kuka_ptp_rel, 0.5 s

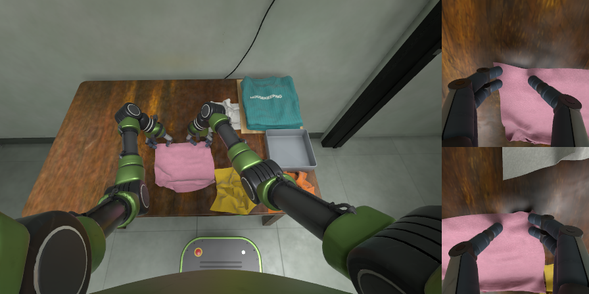R joints -26 33 51 37 -71 106, 598 97 26, 0 -2 -100, 4 -100 2, 40, tips 0 -29 145, 12 28 146, -12 28 146. L joints 15 23 69 38 -99 81, 590 286 27, 0 2 -100, 3 -100 -2, 40, tips 0 29 146, 12 -28 147, -12 -28 146. Torso joints 621. Base. Head 0 60. Camera 102 2 859, 50 0 -87, 0 -100 0

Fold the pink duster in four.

R: PTP_REL {A1 0.03, A2 0.47, A3 -1.65, A4 0.28, A5 0.88, A6 -0.77}
R: GRIP(40.0)
L: PTP_REL {A1 -0.01, A2 0.15, A3 -1.16, A4 -0.08, A5 0.77, A6 -0.60}
L: GRIP(40.6)
